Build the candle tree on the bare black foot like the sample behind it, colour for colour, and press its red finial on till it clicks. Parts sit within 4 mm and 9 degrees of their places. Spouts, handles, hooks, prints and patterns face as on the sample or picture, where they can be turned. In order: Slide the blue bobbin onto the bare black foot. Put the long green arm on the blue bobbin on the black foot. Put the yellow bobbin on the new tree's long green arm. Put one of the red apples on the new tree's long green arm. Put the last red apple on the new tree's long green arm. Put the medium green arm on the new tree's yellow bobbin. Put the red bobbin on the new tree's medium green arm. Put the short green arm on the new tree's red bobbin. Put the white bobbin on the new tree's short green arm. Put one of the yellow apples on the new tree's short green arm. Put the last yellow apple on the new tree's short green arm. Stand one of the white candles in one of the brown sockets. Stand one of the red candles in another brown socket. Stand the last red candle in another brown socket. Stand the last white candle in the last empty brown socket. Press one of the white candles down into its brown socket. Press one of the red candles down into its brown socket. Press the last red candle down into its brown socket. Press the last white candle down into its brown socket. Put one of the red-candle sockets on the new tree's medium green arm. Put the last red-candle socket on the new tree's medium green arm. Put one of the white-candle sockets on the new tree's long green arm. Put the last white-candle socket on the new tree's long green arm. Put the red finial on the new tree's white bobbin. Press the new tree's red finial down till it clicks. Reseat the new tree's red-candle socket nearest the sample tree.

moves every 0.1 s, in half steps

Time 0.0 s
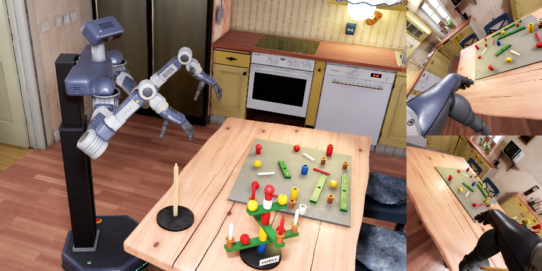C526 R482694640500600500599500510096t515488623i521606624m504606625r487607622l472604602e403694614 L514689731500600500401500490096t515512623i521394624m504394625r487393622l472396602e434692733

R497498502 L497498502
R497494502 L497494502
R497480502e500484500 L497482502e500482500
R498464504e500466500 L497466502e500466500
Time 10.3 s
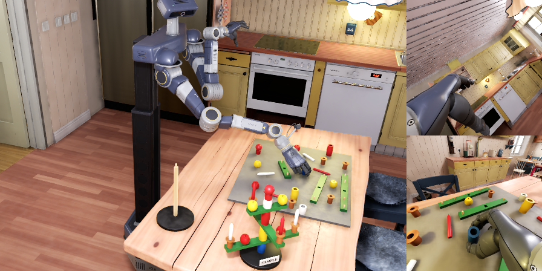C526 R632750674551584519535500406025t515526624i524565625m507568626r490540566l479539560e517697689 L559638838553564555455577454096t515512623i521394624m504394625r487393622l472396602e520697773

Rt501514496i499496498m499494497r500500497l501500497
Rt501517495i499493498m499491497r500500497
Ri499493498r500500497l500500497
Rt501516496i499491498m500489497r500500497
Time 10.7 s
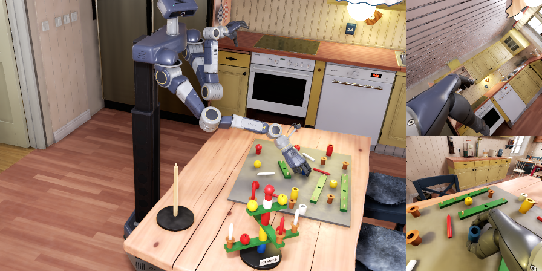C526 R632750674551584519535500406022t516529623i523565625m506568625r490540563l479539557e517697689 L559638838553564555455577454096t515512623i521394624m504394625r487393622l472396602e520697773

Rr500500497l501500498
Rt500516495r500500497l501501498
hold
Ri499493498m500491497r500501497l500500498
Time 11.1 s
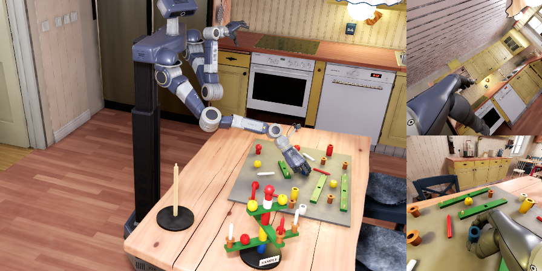C526 R632750674551584519535500406022t516528624i523564625m506567625r490540559l479540554e517697689 L559638838553564555455577454096t515512623i521394624m504394625r487393622l472396602e520697773

R498486504l500500498
R495466503500498500500
R480446505498490501500
R455434511498480501500r500501499l500501499
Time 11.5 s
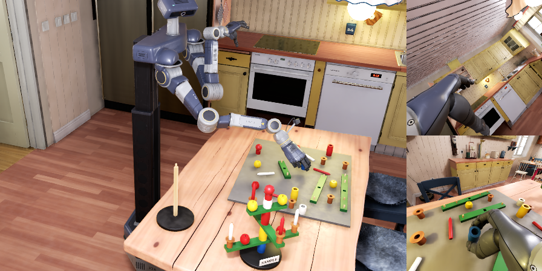C526 R629742675550584521540499408022t516528624i524564625m506567625r490541557l479540552e514697686 L559638839553564555455577454096t515512623i521394624m504394625r487393622l472396602e520697773

R438428514498472501500e439502441
R432424516499468503500e435496443
R430424517499468503500r499501499l500501499e440492452
R433424517500468500500e443486457
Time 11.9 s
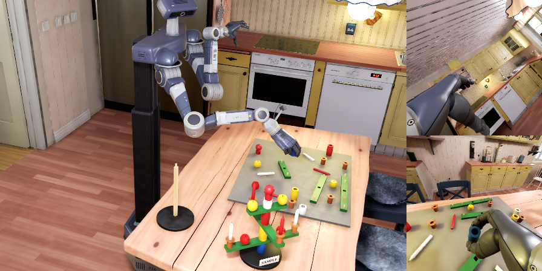C526 R614726678543585531560499420022t515529624i524564625m506567625r490542556l478542551e500697674 L559638838553564555455577454096t515512623i521394624m504394625r487393622l472396602e520697773

R434424519498468501500
R433424520498466501500
R432422518498466501500
R433422517499468503500e459472471
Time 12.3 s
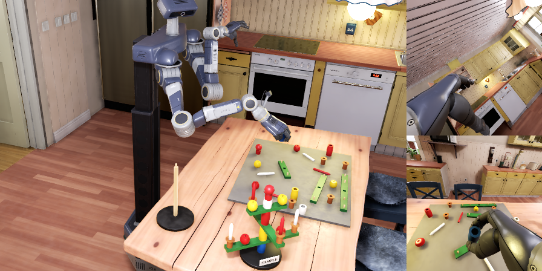C526 R599709682534586539577498437022t515529624i524564625m506567625r490542556l478542551e488693666 L559638838553564555455577454096t515512623i521394624m504394625r487393622l472396602e520697773

R433422517501468502500e463468473
R433424517500466500500e465470477
R436424518498468501500
R439428519498470501500
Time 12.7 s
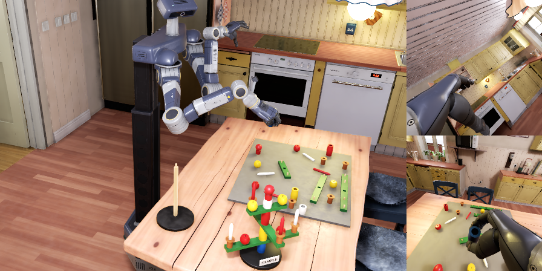C526 R584693685524586545590498456022t515529624i524564625m506567625r490542556l478542551e480687661 L559638838553564555455577454096t515512623i521394624m504394625r487393622l472396602e520697773

R448438515500474500500
R462454511500482500500
R477472509500488500500
R490488506
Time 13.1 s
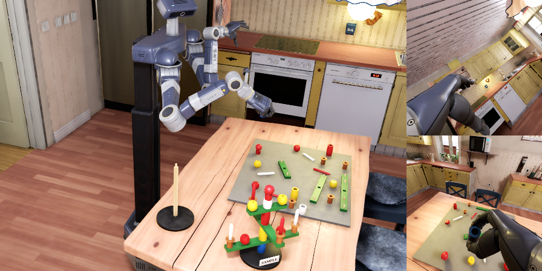C526 R577685688518586547595498468022t515529624i524564625m506567625r490542556l478542551e477684660 L559638838553564555455577454096t515512623i521394624m504394625r487393622l472396602e520697773

hold
hold
hold
B500497498
B499490493
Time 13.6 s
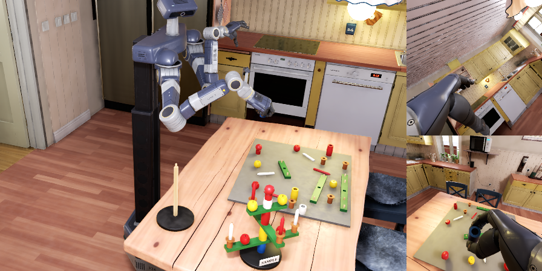C526 R577685687518586547595498468022t515529624i524564625m506567625r490542556l478542551e477684659 L559638838553564555455577454096t515512623i521394624m504394625r487393622l472396602e520697772

B499481485
B499471477
B498462470
B497455465
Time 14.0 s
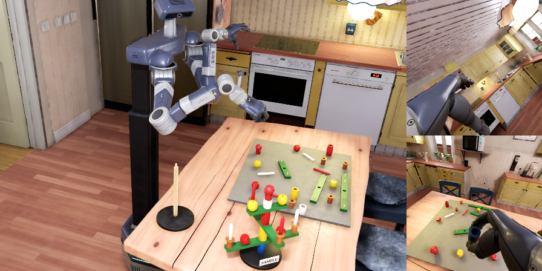C526 R567685669521587545592498462022t515529624i524564625m506567625r490542556l478542551e465684647 L559639821556565551452576457096t515512623i521394624m504394625r487393622l472396602e515697757

B497449461
B496446458
B496444456
B496445456
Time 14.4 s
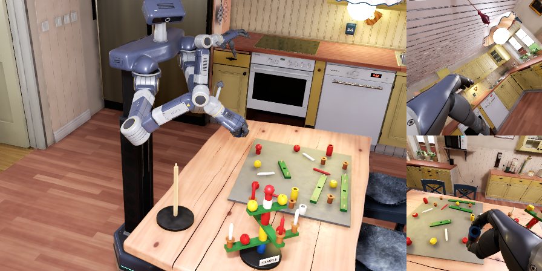C526 R543685632527586543587498450022t515529624i524564625m506567625r490542556l478542551e439684625 L554638784563564544447577464096t515512623i521394624m504394625r487393622l472396602e503697728

B496447458
B496450461
B497456465
B498463471
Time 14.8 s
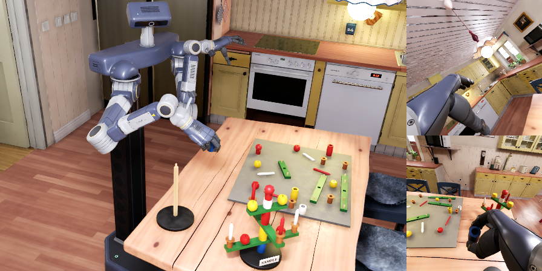C526 R515685602532586539580498440022t515529624i524564625m506567625r490542556l478542551e412684607 L545638751568564536443577470096t515512623i521394624m504394625r487393622l472396602e489697701

B499472478
B499481485
B500491492
hold
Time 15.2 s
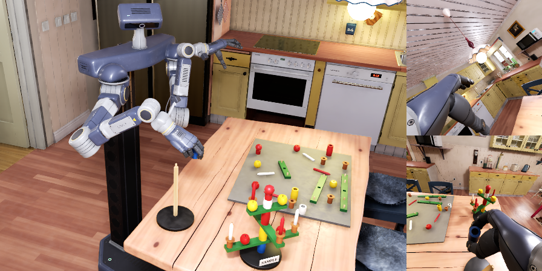C526 R503685591534586538577498436022t515529624i524564625m506567625r490542556l478542551e401684601 L541638738569564533442577473096t515512623i521394624m504394625r487393622l472396602e482697691

hold
Rt499517495m500490496r500501500
hold
hold
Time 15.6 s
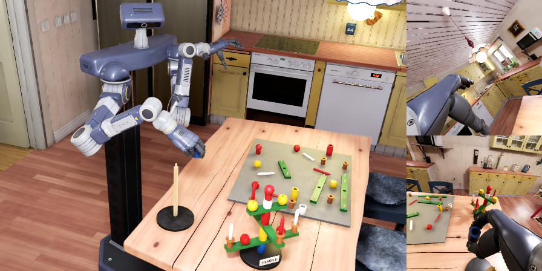C526 R505685592534586537577498436022t515529624i524564625m507567625r490543556l478542551e401684601 L542639739569564533441576473096t515512623i521394624m504394625r487393622l472396602e482697692

R480502494 L496498500
R464504491498500501500
R456504489
R455504488
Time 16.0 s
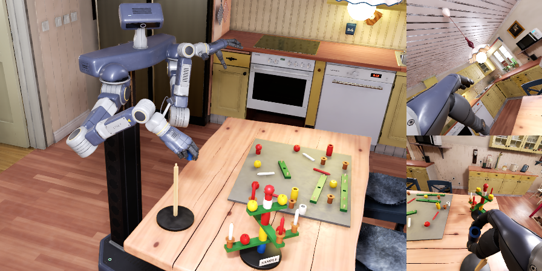C526 R498686589533587537577498436022t514529624i524563625m507567625r490543556l478542551e396686603 L542638739569564533442577473096t515512623i521394624m504394625r487393622l472396602e482697691

R454506486
R454506486498500501500
R463506490
R475508494e482502509
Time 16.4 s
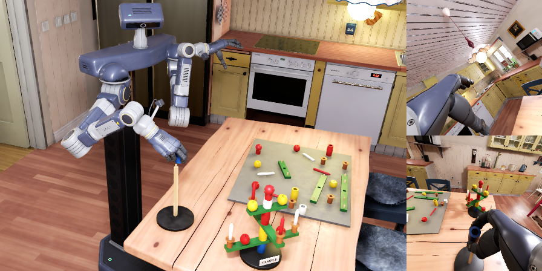C526 R488688585533587536577498436022t514529624i524563625m507567625r490543556l478542551e390689606 L542638739569564533442577473096t515512623i521394624m504394625r487393622l472396602e482697691

R490508499t502517495i499494498
R497508502
R499510503
R499512503
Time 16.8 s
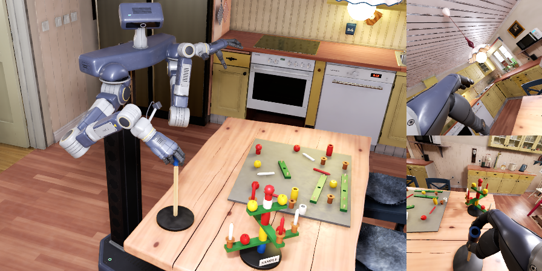C526 R487690585533587536577498436022t515528624i523564625m507567625r490543556l478542551e389690607 L542638739569564533442577473096t515512623i521394624m504394625r487393622l472396602e482697692

R499514503
R499516503
R500518504
R500522504
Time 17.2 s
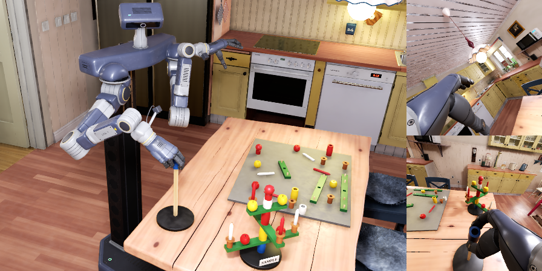C526 R487694585533587537577498436022t515528624i523564625m507567625r490543556l478542551e389692609 L542638739569564533442577473096t515512623i521394624m504394625r487393622l472396602e482697692

R499538503
R499556503
R499570503e492538526
R499580503
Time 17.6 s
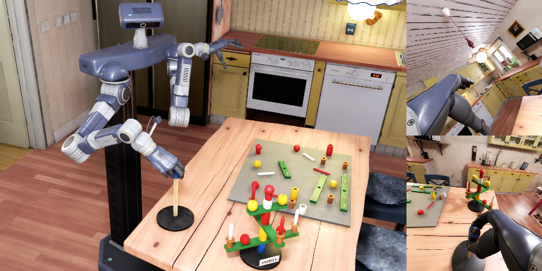C526 R487706585533587537577498436022t515528624i523564625m507567625r490543556l478542551e388699613 L542638739569564533442577473096t515512623i521394624m504394625r487393622l472396602e482697691

R499582503
R500582504
R499582503e499538533
R499582503e501534532
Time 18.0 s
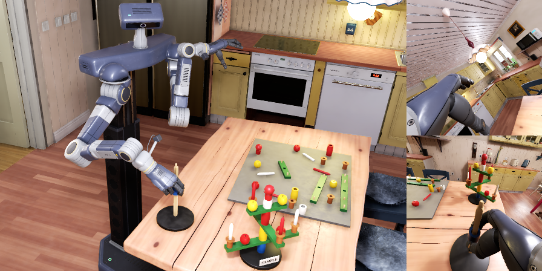C526 R487725585533587537577498436022t515528624i523564625m507567625r490543556l478542551e387709621 L542638739569564533442577473096t515512623i521394624m504394625r487393622l472396602e482697691

R499582503e504534533
R500580504e505530532
R499568503
R499554503
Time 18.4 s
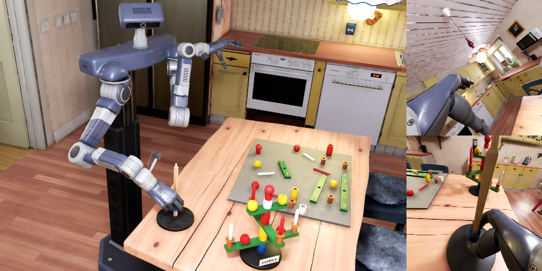C526 R487742585533587537577498436022t515528624i523564625m507567625r490543556l478542551e389716628 L542638739569564533442577473096t515512623i521394624m504394625r487393622l472396602e482697691

R499538503
R499524503
R499512503
hold
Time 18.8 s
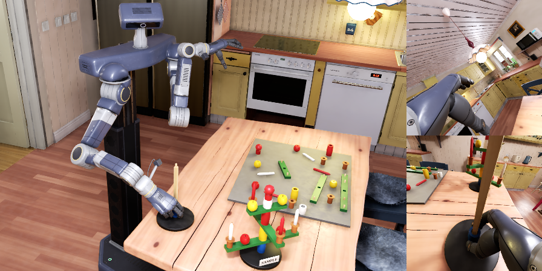C526 R487749585533587536577498436022t516528624i523564625m507567625r490543556l478542551e389718630 L542638739569564533442577473096t515512623i521394624m504394625r487393622l472396602e482697692

hold
Rt500509498i500497499m500495498
Rt499500500i500499500m500499500
Rt500499500i500501500m500501500
Rt500498500i500503500m500503500
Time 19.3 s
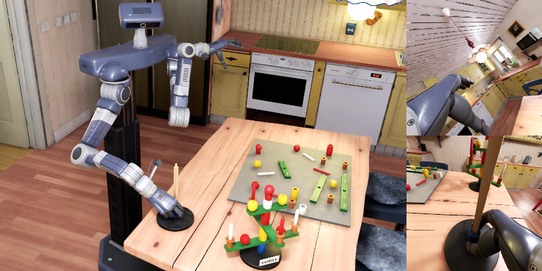C526 R487749585533587536577498436025t516526624i524565625m507567625r490543556l478542551e390718630 L542638739569564533442577473096t515512623i521394624m504394625r487393622l472396602e482697692

Rt500499500
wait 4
Rm500502501
R502498503
hold
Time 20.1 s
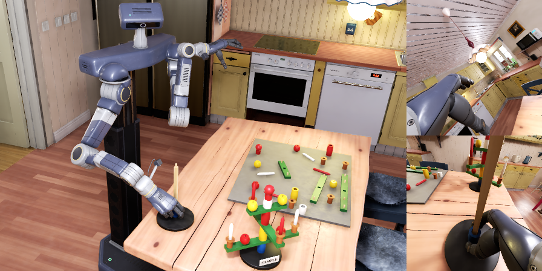C526 R487749585533587536577498436028t516525624i524567625m507570625r490543556l478542551e390718630 L542638739569564533442577473096t515512623i521394624m504394625r487393622l472396602e482697692

hold
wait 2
R492480495t500495500i500506500m499507500r500499502l500499501
R484460486t500494500m499508500r500498506l501498505
R479448477498502501500i500506501m500504500r500499505l500498504
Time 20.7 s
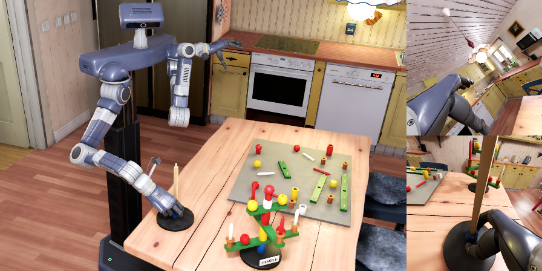C526 R486745583533587536577498436037t516522624i524571625m506575625r490541558l478541552e389717629 L542638739569564533442577473096t515512623i521394624m504394625r487393622l472396602e482697692

R477442470497506502500m500499500r500499503l501498504e485470472
R472432454494516506500t499499500r500500502l501499504e482462467
R469426442491522508500r500500502l501500504e484456463
R469424437492524510500r500500502
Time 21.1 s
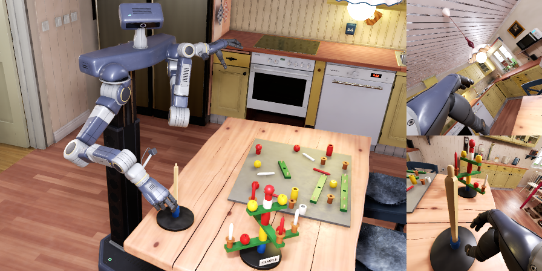C526 R480731572533590529569498428040t515519624i524574626m506575625r490541563l479539558e385709622 L542638739569564533442577473096t515512623i521394624m504394625r487393622l472396602e482697691

R469426437492526510500r500500502l500500502
R469424437492526510500r500500502
R469424437493526511500r500500502
R469424437493526511500e501434460
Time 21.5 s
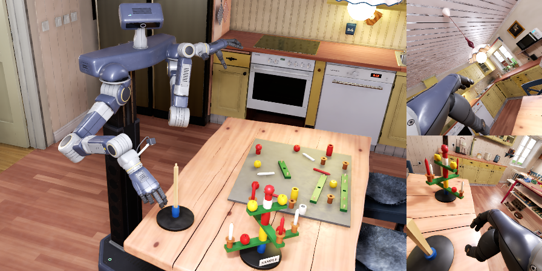C526 R472714557530594518554498416040t515519624i524574626m506575625r490541565l479539560e384698614 L542638739569564533442577473096t515512623i521394624m504394625r487393622l472396602e482697691

R467426438495524510500r500499501e502430461
R467424438495524510500
R469424437494526513500
R470424436494526513500
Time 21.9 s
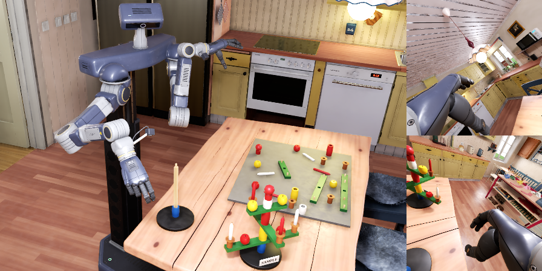C526 R465698542524597509537499407040t515519624i524574626m506575625r490540566l479539560e386682606 L542638739569564533442577473096t515512623i521394624m504394625r487393622l472396602e482697691

R469426437496524512500
R469426437498524513500e529422475
R470424436498526513500
R471426441496524512500
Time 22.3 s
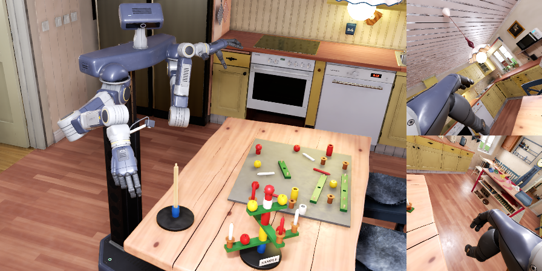C526 R458682527516599503518501402040t515519624i524574626m506575625r490540566l479539560e393666600 L542638739569564533442577473096t515512623i521394624m504394625r487393622l472396602e482697691

R474432446496522512500
R478448457499518510500
R485464472499512505500
R491482489498506504500
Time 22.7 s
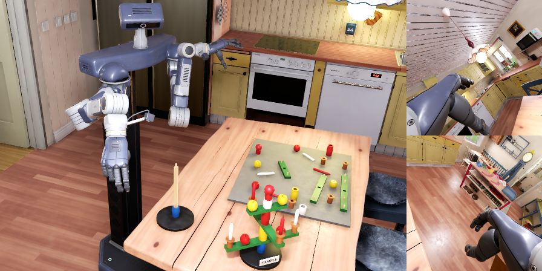C526 R453670516510600501505500400040t515519624i524574626m506575625r490540566l479539560e402654598 L542638739569564533442577473096t515512623i521394624m504394625r487393622l472396602e482697691

hold
hold
hold
hold
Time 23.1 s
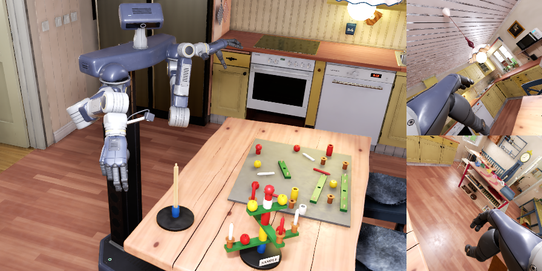C526 R452670516509600500504500400040t515519624i524574626m506575625r490540566l479539560e402653598 L542638739569564533442577473096t515512623i521394624m504394625r487393622l472396602e482697691

B501499504
B502497512
B503495520
B504492528
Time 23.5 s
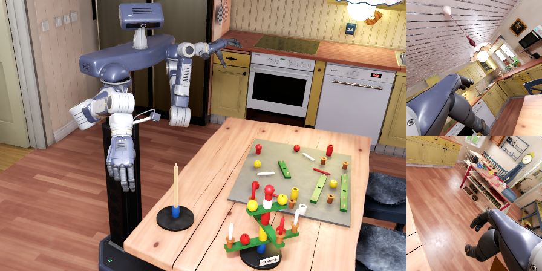C526 R459670516509600500508500400040t515519624i524574626m506575625r490540566l479539560e406653596 L541638741568564535443577471096t515512623i521394624m504394625r487393622l472396602e483697692

B505490535
B506487542
B508486549
B509484555
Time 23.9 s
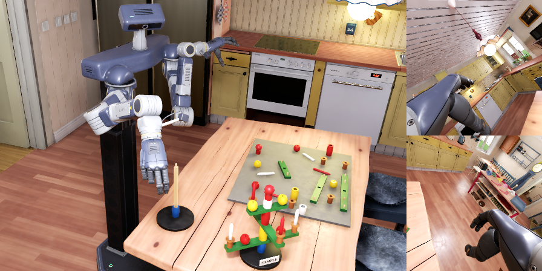C526 R485670515509600502520500402040t515519624i524574626m506575625r490540566l479539560e422654588 L537638749563564543447577464096t515512623i521394624m504394625r487393622l472396602e486697693

B509483561
B510481566
B511480571
B512479574
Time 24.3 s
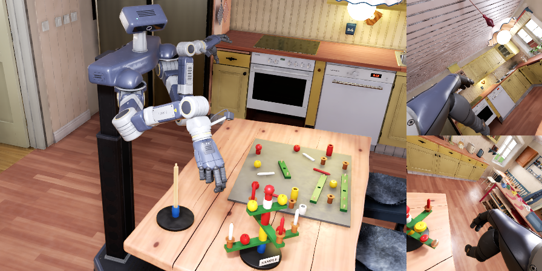C526 R526670521508600503540500408040t515519624i524574626m506575625r490540566l479539560e450653580 L530638761553564555455577454096t515512623i521394624m504394625r487393622l472396602e491697695

B513479577
B513478579
B513477580
B513477581
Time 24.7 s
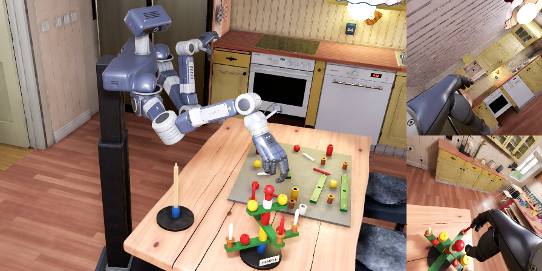C526 R572670539507600505561500420040t515519624i524574626m506575625r490540566l479539560e484653578 L518638773538564566467577445096t515512623i521394624m504394625r487393622l472396602e496697700

B513478580
B513478579
B513478577
B512479575
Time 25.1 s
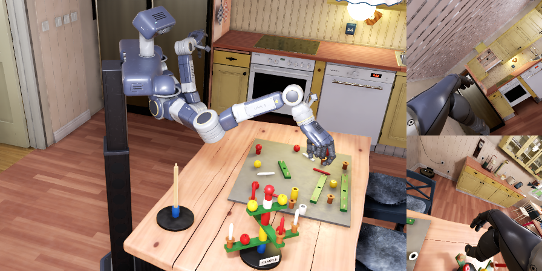C526 R609670564506600506576500435040t515519624i524574626m506575625r490540566l479539560e518653584 L505638781523564573480577439096t515512623i521394624m504394625r487393622l472396602e500696706

B511480571
B510481567
B510482562
B509484556
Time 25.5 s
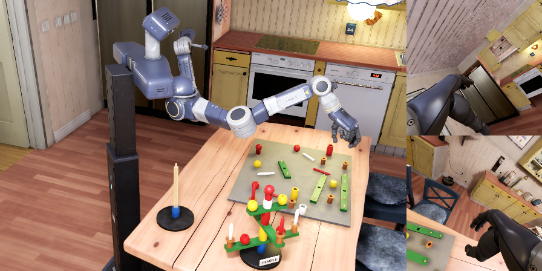C526 R641670600504600508589500455040t515519624i524574626m506575625r490540566l479539560e545653596 L490638786505564576495577436096t515512623i521394624m504394625r487393622l472396602e502696711

B508486549
B507488543
B505490536
B504492529
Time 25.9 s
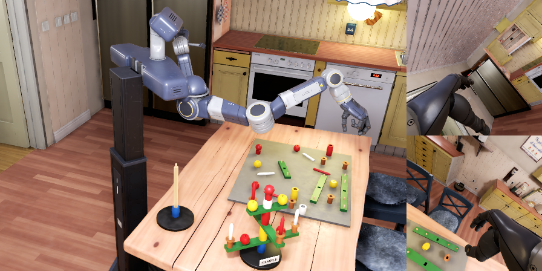C526 R656670624503600508595500468040t515519624i524574626m506575625r490540566l479539560e562653607 L481638788494564576504577436096t515512623i521394624m504394625r487393622l472396602e503696715

B503494521
B502496513
hold
hold
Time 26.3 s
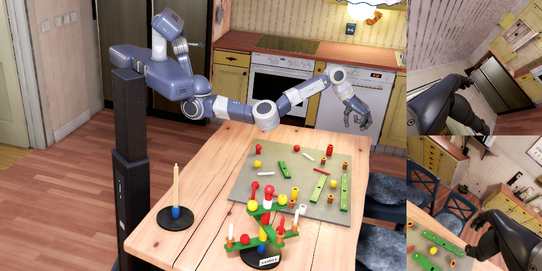C526 R660670632503600508596500472040t515519624i524574626m506575625r490540566l479539560e566653610 L477638788491564576507577436096t515512623i521394624m504394625r487393622l472396602e503696716

hold
hold
hold
hold
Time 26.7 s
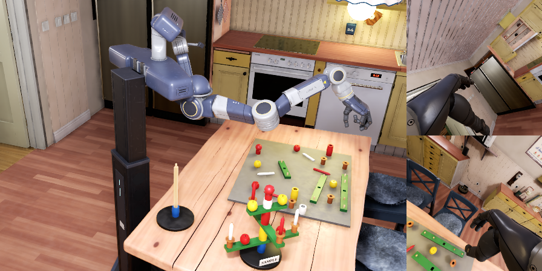C526 R660670632503600508596500472040t515519624i524574626m506575625r490540566l479539560e566653610 L477638788491564576507577436096t515512623i521394624m504394625r487393622l472396602e503697716

R497520499
R499544498
R502560499
R503568501
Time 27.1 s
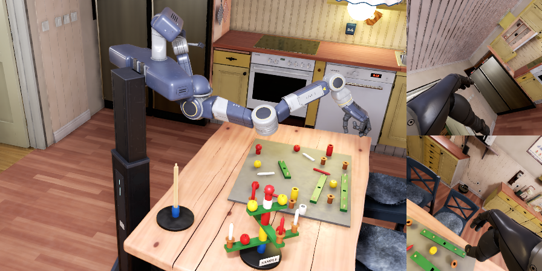C526 R660679632503600508596500472040t515519624i524574626m506575625r490540566l479539560e566659609 L477638788491564576507577436096t515512623i521394624m504394625r487393622l472396602e503697716

R502572499
R502572499e493538492
R502572499e494534494
R502572499
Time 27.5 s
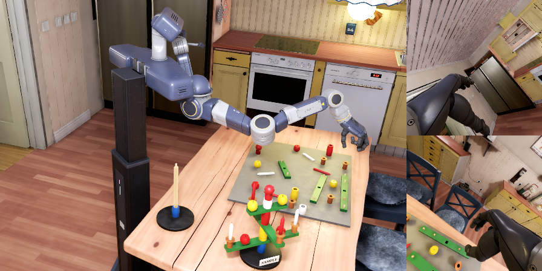C526 R662695632502600508596500472040t515519624i524574626m506575625r490540566l479539560e565668607 L477638788491564576507577436096t515512623i521394624m504394625r487393622l472396602e503697716

R502572499
R503570498
R503570498500502500500
R503572501
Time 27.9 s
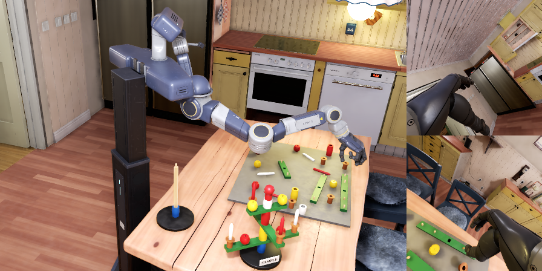C526 R663712631502600508596500472040t515519624i524574626m506575625r490540566l479539560e563677608 L477638788491564576507577436096t515512623i521394624m504394625r487393622l472396602e503696716

R503572501e496530509
R502572499e495526508
R501572497
R502572499
